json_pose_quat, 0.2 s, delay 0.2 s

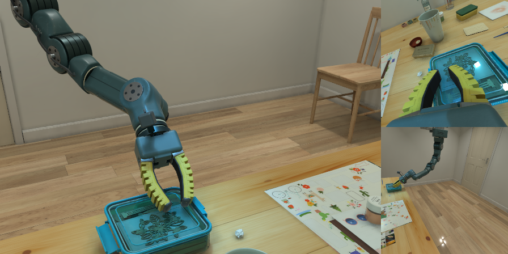R 511 366 61, 78 27 -56, 30 -95 -4, 21. Base. Camera 1062 352 448, -91 6 -40, 7 100 0
{"arm": {"position": [0.511, 0.366, 0.061], "rotation": [0.091, -0.875, -0.124, -0.460], "gripper": 0.021}, "base": [0.000, 0.000, 0.000]}

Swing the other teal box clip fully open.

{"arm": {"position": [0.506, 0.363, 0.045], "rotation": [0.090, -0.876, -0.125, -0.457], "gripper": 0.054}}
